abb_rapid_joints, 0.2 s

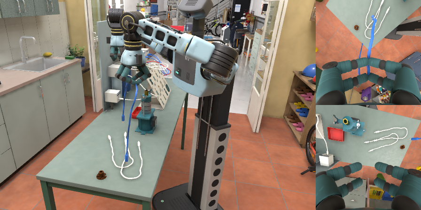R joints 122 45 -91 105 118 -104 1, 408 -159 436, 0 0 -100, 46 89 0, 22, tips 19 -19 109, 19 20 109, -19 19 109, -19 -20 109. L joints 119 46 -93 91 111 -107 55, 471 221 438, 0 0 -100, -99 -14 0, 0, tips 19 6 108, 19 -7 108, -19 -7 107, -19 6 108. Torso joints 790. Base. Camera 760 996 722, -41 -82 -40, -90 44 3
T_ROB_R: MoveAbsJ [121.9,44.6,-91.4,104.7,117.8,-103.9,0.8], vmax, fine, tool0;
T_ROB_R: g_MoveTo 22.4;
T_ROB_R: Set_thumb [18.5,-19.0,109.1];
T_ROB_R: Set_index [18.6,19.6,109.3];
T_ROB_R: Set_middle [-18.6,19.1,108.7];
T_ROB_R: Set_ring [-18.6,-19.6,108.7];
T_ROB_L: MoveAbsJ [119.0,46.4,-93.0,90.7,110.9,-107.2,55.4], vmax, fine, tool0;
T_ROB_L: g_MoveTo 0.0;
T_ROB_L: Set_thumb [18.5,6.2,107.5];
T_ROB_L: Set_index [18.6,-6.6,107.6];
T_ROB_L: Set_middle [-18.6,-7.4,106.6];
T_ROB_L: Set_ring [-18.6,6.2,108.0];
Set_torso [789.6];
Set_base [0.0,0.0,0.0];

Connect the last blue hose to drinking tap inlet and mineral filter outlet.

T_ROB_R: MoveAbsJ [121.8,44.5,-91.5,104.5,117.7,-103.9,0.7], vmax, fine, tool0;
T_ROB_R: g_MoveTo 22.7;
T_ROB_R: Set_thumb [18.5,-19.4,109.7];
T_ROB_R: Set_index [18.6,19.7,109.4];
T_ROB_R: Set_middle [-18.6,18.9,108.6];
T_ROB_R: Set_ring [-18.6,-19.7,108.6];
T_ROB_L: MoveAbsJ [118.9,46.2,-93.1,90.4,110.9,-107.2,55.2], vmax, fine, tool0;
T_ROB_L: Set_thumb [18.6,-6.3,97.1];
T_ROB_L: Set_index [18.6,10.8,89.6];
T_ROB_L: Set_middle [-18.6,8.8,91.3];
T_ROB_L: Set_ring [-18.6,-10.8,90.4];
Set_base [7.5,11.5,-3.6];
